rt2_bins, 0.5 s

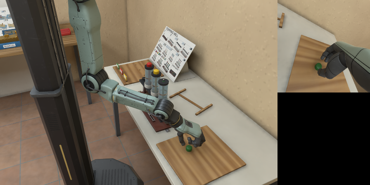R 499 -143 61, 5 0 -100, 99 -11 5, 38, tips 20 28 149, 31 85 150, 8 85 149, -13 49 79. Base. Camera 232 -888 898, 3 82 -58, 100 -5 -2

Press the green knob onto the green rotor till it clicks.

0 129 128 120 128 128 128 170 128 128 128 128 128 128 128 128 128 128 128 128 128 128 128
